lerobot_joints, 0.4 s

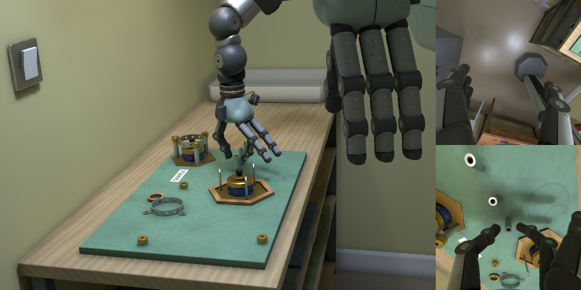R joints 91 70 -122 107 -60 -9 -15, 411 -415 63, -1 0 -100, -76 65 0, 27, tips 0 -23 145, 23 102 129, 0 22 147, -23 102 129. L joints 0 130 4 126 -66 33 -135, 379 411 383, 0 0 -100, 0 -100 0, 126, tips 0 76 145, 23 -74 147, 0 -74 147, -23 -74 147. Torso joints 858. Base. Camera 543 924 540, -6 -95 -32, -99 9 -6
{"right_j1.pos": 90.7, "right_j2.pos": 70.1, "right_j3.pos": -122.1, "right_j4.pos": 107.3, "right_j5.pos": -60.1, "right_j6.pos": -8.7, "right_j7.pos": -14.6, "right_grip.pos": 22, "right_thumb_x.pos": 0.0, "right_thumb_y.pos": -23.2, "right_thumb_z.pos": 144.8, "right_index_x.pos": 23.0, "right_index_y.pos": 102.2, "right_index_z.pos": 129.5, "right_middle_x.pos": 0.0, "right_middle_y.pos": 21.6, "right_middle_z.pos": 146.6, "right_ring_x.pos": -23.0, "right_ring_y.pos": 102.3, "right_ring_z.pos": 129.2, "left_j1.pos": -0.1, "left_j2.pos": 130.2, "left_j3.pos": 4.1, "left_j4.pos": 126.2, "left_j5.pos": -66.0, "left_j6.pos": 33.5, "left_j7.pos": -134.9, "left_grip.pos": 100, "left_thumb_x.pos": 0.0, "left_thumb_y.pos": 75.7, "left_thumb_z.pos": 144.9, "left_index_x.pos": 23.0, "left_index_y.pos": -74.1, "left_index_z.pos": 146.5, "left_middle_x.pos": 0.0, "left_middle_y.pos": -74.1, "left_middle_z.pos": 146.5, "left_ring_x.pos": -23.0, "left_ring_y.pos": -74.1, "left_ring_z.pos": 146.5, "t1.pos": 858.4, "forward.pos": 0.0, "left.pos": 0.0, "turn_left.pos": 0.0}

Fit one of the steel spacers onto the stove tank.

{"right_j1.pos": 90.4, "right_j2.pos": 69.9, "right_j3.pos": -122.1, "right_j4.pos": 107.1, "right_j5.pos": -59.9, "right_j6.pos": -8.8, "right_j7.pos": -14.6, "right_grip.pos": 10, "right_thumb_x.pos": 0.0, "right_thumb_y.pos": -15.7, "right_thumb_z.pos": 144.8, "right_index_x.pos": 23.0, "right_index_y.pos": 102.8, "right_index_z.pos": 129.6, "right_middle_x.pos": 0.0, "right_middle_y.pos": 13.5, "right_middle_z.pos": 146.7, "right_ring_x.pos": -23.0, "right_ring_y.pos": 102.4, "right_ring_z.pos": 129.1, "left_j1.pos": -0.1, "left_j2.pos": 130.2, "left_j3.pos": 4.1, "left_j4.pos": 126.2, "left_j5.pos": -65.9, "left_j6.pos": 33.5, "left_j7.pos": -134.9, "left_grip.pos": 100, "left_thumb_x.pos": 0.0, "left_thumb_y.pos": 75.7, "left_thumb_z.pos": 144.9, "left_index_x.pos": 23.0, "left_index_y.pos": -74.1, "left_index_z.pos": 146.5, "left_middle_x.pos": 0.0, "left_middle_y.pos": -74.1, "left_middle_z.pos": 146.5, "left_ring_x.pos": -23.0, "left_ring_y.pos": -74.1, "left_ring_z.pos": 146.5, "t1.pos": 858.4, "forward.pos": 0.0, "left.pos": 0.1, "turn_left.pos": 0.0}
